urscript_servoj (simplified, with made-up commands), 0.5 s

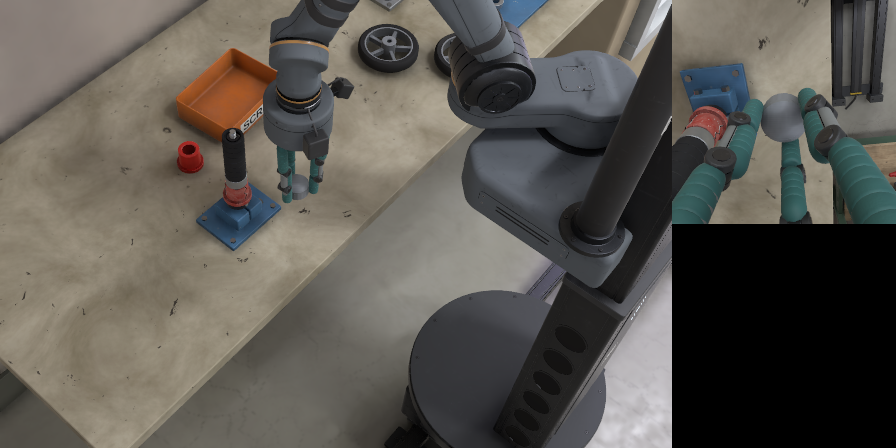R joints -44 -3 21 133 -7 29 -87, 356 308 925, 0 1 -100, -81 -59 0, 36. Torso joints 783. Base. Camera -220 959 2064, 35 -46 -82, -76 -65 4
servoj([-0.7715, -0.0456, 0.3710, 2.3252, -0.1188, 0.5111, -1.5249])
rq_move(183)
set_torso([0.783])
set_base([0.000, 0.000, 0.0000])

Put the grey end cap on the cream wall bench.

servoj([-0.8824, 0.1071, 0.7532, 2.3854, -0.0195, 0.0074, -0.8936])
rq_move(207)
